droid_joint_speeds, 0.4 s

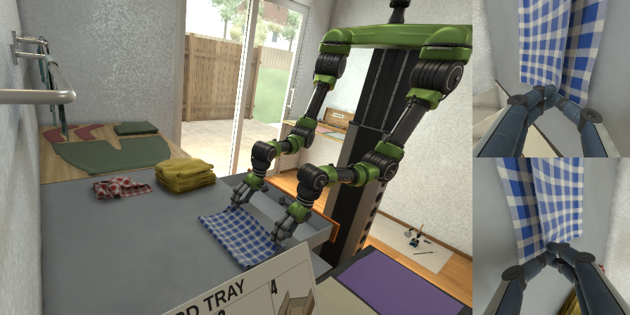R joints -14 19 76 -1 -90 14, 675 -97 859, 70 0 -71, 71 0 70, 0, tips 0 -1 143, 12 2 147, -12 -2 145. L joints -10 17 78 -1 -90 10, 676 139 858, 71 0 -71, -71 0 -71, 0, tips 0 3 143, 12 -1 147, -12 0 147. Torso joints 678. Base. Camera 1227 550 1382, -59 -72 -36, -80 59 12

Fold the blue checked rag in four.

[-0.01, -0.06, 0.06, -0.01, 0.05, 0.01, 1.00, 0.000, 0.000, 0.000, 0.000, 0.000, 0.000, 0.000, 0.000, 0.000, -0.01, -0.07, 0.07, 0.00, 0.04, 0.01, 1.00, 0.000, 0.000, 0.000, 0.000, 0.000, 0.000, 0.000, 0.000, 0.000, 0.000, 0.000, 0.000, 0.000]
